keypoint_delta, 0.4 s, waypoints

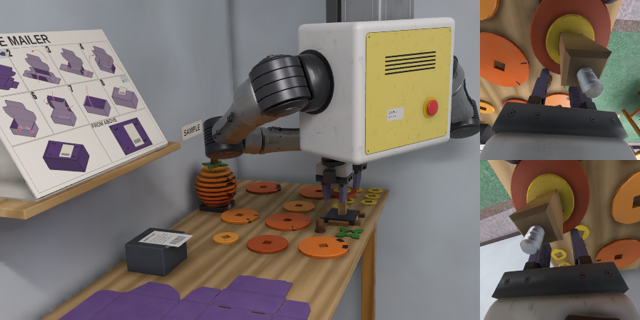R 314 497 1626, -4 100 -8, -87 0 50, 36. L 255 499 1524, 5 100 8, 87 0 -50, 37. Base. Camera 592, -1 24 97, 100 5 0

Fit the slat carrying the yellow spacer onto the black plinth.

R499560498505500493491499501 L501559501507499499496499507 B500500500
